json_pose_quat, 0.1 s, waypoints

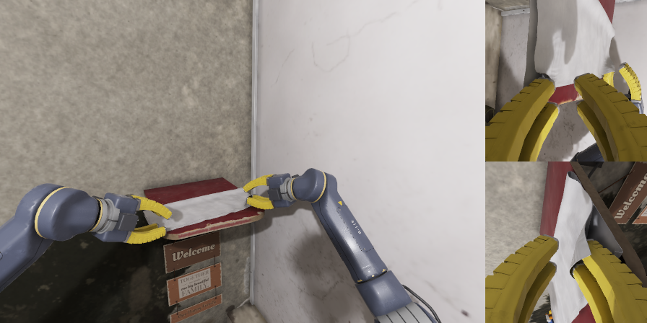R 845 -101 1246, 66 68 -31, -21 -23 -95, 18. L 681 144 1243, 68 -56 -47, 36 -30 88, 19. Camera 113 -9 1536, 97 -9 -24, -9 -100 0
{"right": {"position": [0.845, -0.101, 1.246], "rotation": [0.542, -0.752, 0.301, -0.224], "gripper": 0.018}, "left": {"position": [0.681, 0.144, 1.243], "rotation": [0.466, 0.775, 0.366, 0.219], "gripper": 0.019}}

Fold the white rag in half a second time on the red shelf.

{"right": {"position": [0.823, -0.118, 1.246]}, "left": {"position": [0.662, 0.155, 1.242], "rotation": [0.464, 0.774, 0.370, 0.220], "gripper": 0.018}}
